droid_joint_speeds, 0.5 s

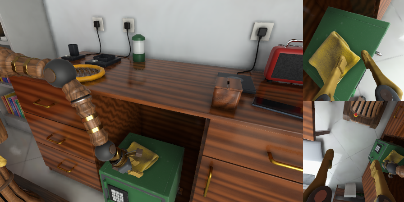R joints 118 20 74 99 114 80 -107, 427 -45 759, 0 0 -100, 0 100 0, 100. L joints 95 6 9 69 -93 -35 -62, 584 341 438, 33 47 -81, 67 -73 -15, 42. Torso joints 103. Camera 821 -99 1043, -32 82 -48, 93 37 1

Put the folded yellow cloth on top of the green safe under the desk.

[0.00, 0.00, 0.00, 0.00, 0.00, 0.00, 0.00, 0.00, -0.04, 0.00, 0.00, -0.05, 0.00, 0.01, 0.00, 0.58, 0.000]
